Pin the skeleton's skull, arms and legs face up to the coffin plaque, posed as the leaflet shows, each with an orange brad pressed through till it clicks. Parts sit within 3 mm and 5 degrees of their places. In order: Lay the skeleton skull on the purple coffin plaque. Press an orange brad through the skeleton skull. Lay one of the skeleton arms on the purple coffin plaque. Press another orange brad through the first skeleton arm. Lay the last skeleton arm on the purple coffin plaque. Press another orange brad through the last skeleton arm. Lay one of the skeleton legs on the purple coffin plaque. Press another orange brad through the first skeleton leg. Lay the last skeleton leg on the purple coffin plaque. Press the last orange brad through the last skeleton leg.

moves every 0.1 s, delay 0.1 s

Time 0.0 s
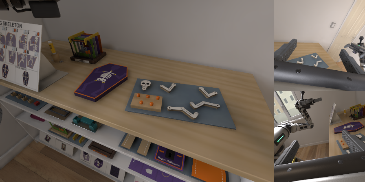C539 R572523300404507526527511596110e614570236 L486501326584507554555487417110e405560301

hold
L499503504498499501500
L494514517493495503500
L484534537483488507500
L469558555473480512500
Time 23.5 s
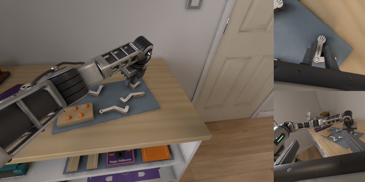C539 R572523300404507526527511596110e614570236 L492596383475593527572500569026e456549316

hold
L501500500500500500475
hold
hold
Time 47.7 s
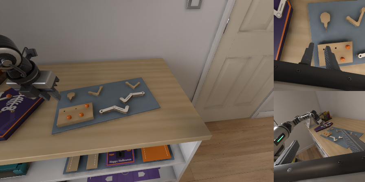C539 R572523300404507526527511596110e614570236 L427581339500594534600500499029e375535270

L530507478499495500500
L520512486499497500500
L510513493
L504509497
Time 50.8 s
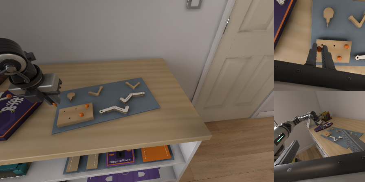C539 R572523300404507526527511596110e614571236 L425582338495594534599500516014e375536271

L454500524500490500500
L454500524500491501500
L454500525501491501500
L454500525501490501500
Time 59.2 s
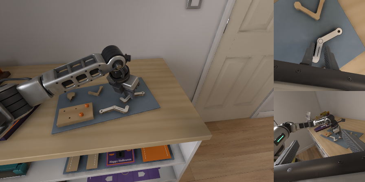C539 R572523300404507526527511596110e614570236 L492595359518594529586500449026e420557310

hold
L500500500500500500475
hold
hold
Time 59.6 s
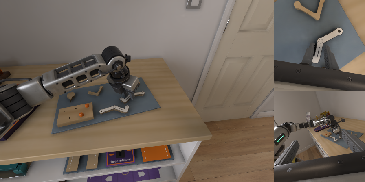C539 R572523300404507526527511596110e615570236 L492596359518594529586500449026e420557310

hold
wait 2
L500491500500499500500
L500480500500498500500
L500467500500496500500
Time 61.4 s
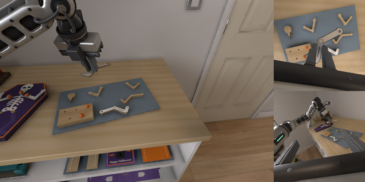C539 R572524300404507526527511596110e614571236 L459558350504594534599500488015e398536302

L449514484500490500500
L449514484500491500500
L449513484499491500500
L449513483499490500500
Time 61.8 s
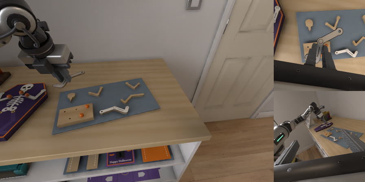C539 R572523300404507526527511596110e614571236 L437564344500594535600500502015e382536284

L449513483500490500500
L449513484500491500500
L449513484500491500500e489487454
L448513484500490501500
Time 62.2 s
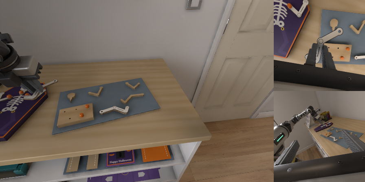C539 R572523300404507526527511596110e614571236 L414570337495594534599499516015e373531263

L448513484500490501500
L449513484500491500500
L449513483500491500500
L449513483500490500500
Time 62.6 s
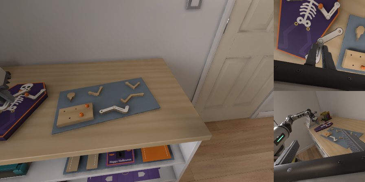C539 R572523300404507526527511596110e614570236 L392575330490594533595500530015e371524246

L450515484500490500500
L458521487500491500500
L468525490500493501500
L481524494500495501500
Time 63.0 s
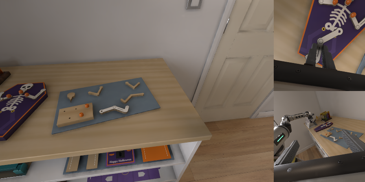C539 R572523300404507526527511596110e614571236 L371583324486594531590499544015e372520236

L492519497
L498511499
L500504500
hold
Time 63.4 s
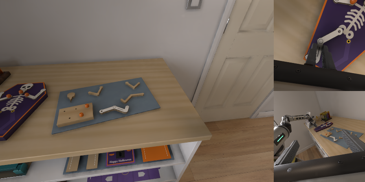C539 R572523300404507526527511596110e614571236 L366591322484594530588500548015e372520236

hold
hold
L501504500e499505501
L501508500
L500509500500499500500
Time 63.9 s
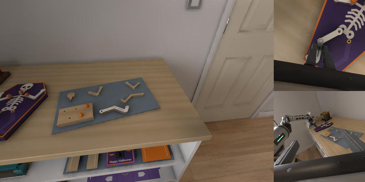C539 R572523300404507526527511596110e614571236 L366592322484594530588500547015e371521236

L500508500
L500506500
hold
hold
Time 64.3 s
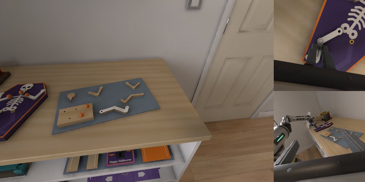C539 R572523300404507526527511596110e614571236 L366595322484594530588500548015e371522237

hold
hold
L500501500500500500510
hold
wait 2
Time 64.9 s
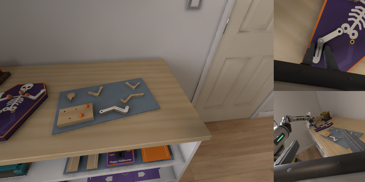C539 R572523300404507526527511596110e614571236 L366595322483594530588500548025e371522237

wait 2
L500493500
L502483501500501500504
L509473502500502500500
L519469503500503500500
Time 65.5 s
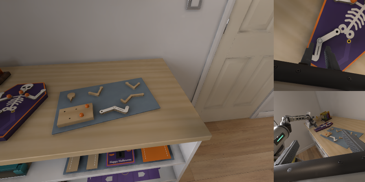C539 R572523300404507526527511596110e614571236 L367590323484594530588500547029e371521236

L533477505500506500500
L546489507500509500500
L552497509499510500500
L552499508499510499500e497511519
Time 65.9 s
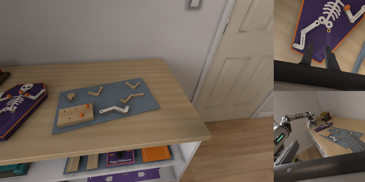C539 R572523300404507526527511596110e614571236 L383582325487594532592500538029e371521237

L552500508500510499500
L552499508500510500500
L552499508500510500500
L552500508500510499500
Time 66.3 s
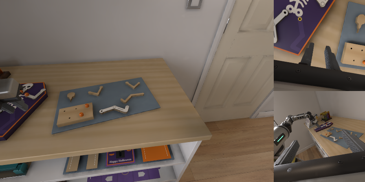C539 R572523300404507526527511596110e615570236 L405581328491594533597500524029e371525248

L552500508500510500500
L553500508500510500500
L553500508500510500500
L551500508500510499500
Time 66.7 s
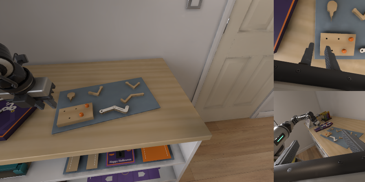C539 R572523300404507526527511596110e615570236 L428581331497594534600500509029e373532265

L546503507500509499500
L539507506500508500500
L526511504500506500500
L513513502
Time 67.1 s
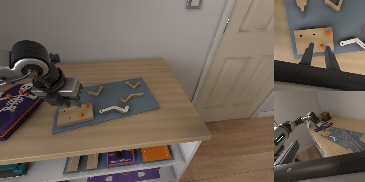C539 R572523300404507526527511596110e614570236 L447583333501594534600500496029e381540282

L504509500
L501504500
hold
hold
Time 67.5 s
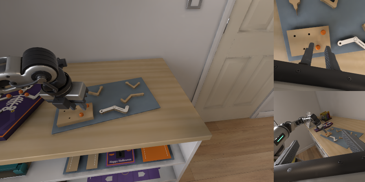C539 R572523300404507526527511596110e614570236 L449586334502594534600500495029e383542285

hold
L499508500
L499516500e499500498
L499518499
L500514500
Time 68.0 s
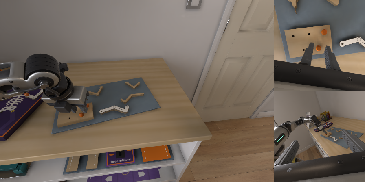C539 R572523300404507526527511596110e614570236 L449590334502594534600500495029e383543284

L500509500
hold
L500501500
L500500500500501500472
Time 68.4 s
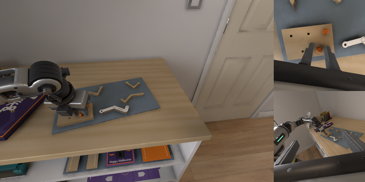C539 R572523300404507526527511596110e614570236 L449594334502594534600500495029e382543284

hold
hold
hold
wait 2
L500493500
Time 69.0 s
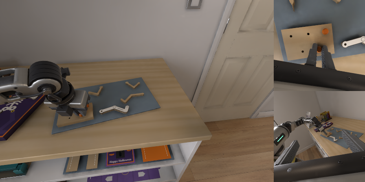C539 R572523300404507526527511596110e614570236 L449594334502594534600500494013e382543284

L499485500
L495478500
L489476500500499500500
L474480501500493500500
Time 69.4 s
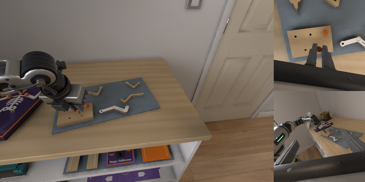C539 R572523300404507526527511596110e614570236 L447587334502594534600500494013e382542283

L459487502499488500500
L450493503500486500500
L447498503500486501500
L446500503500486501500
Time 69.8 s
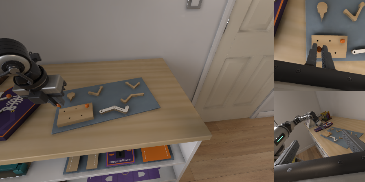C539 R572523300404507526527511596110e615570236 L429582335496594534599500512013e376536273

L446500503500486500500
L446500503500486500500
L446500503500486500500
L446500503500486500500
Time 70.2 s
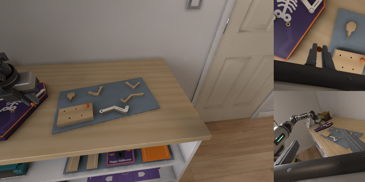C539 R572523300404507526527511596110e614570236 L409582337490594532596500530013e372530260

L446500503500486501500e497496484
L446500502500486501500
L448500502500486500500
L453505501500487500500
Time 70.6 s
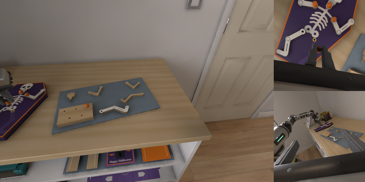C539 R572523300404507526527511596110e614570236 L382582338483594529586500551013e371527254

L462509502500489501500
L476512502500493501500
L488513501
L496509500
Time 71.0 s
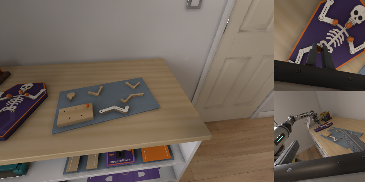C539 R572523300404507526527511596110e615570236 L369585339479594526578500562013e371527254

L500504500
hold
L500501500
hold
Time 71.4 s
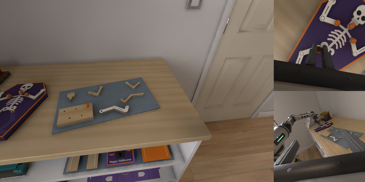C539 R572523300404507526527511596110e614570236 L368588339479594526578500562013e371527254

hold
hold
L501502500501499500500
L501504500
L501504500
